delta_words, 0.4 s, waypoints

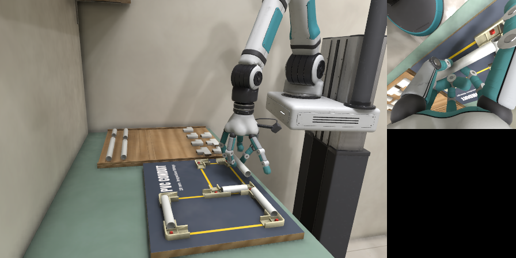R 150 318 753, 0 100 0, -98 0 -21, 28, tips 0 -9 146, 111 -36 130, 17 23 146, -17 23 146, 20 6 93. Base. Camera 387, 1 28 96, 100 -3 0

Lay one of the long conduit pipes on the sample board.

R right 5 down 15 near 5 ccw 1 close 14t500506497i501500499m497495498r502495498l500500500 B499500500
